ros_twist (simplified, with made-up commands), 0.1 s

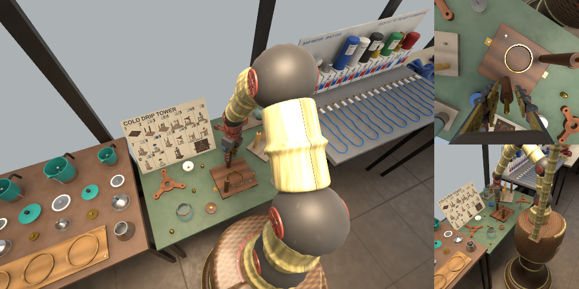R 492 -95 131, -1 0 -100, -54 84 1, 36. Base. Head -23 55. Camera 43 162 961, 53 -22 -82, -39 -92 0

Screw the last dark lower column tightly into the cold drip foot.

twist: {linear: {x: 0.005, y: -0.001, z: 0.057}, angular: {x: 0.00, y: 0.00, z: -0.04}}
gripper: {position: 0.036}
cmd_vel: {linear: {x: 0.000, y: 0.000}, angular: {z: 0.00}}
head: {pan: 0.00, tilt: 0.00}
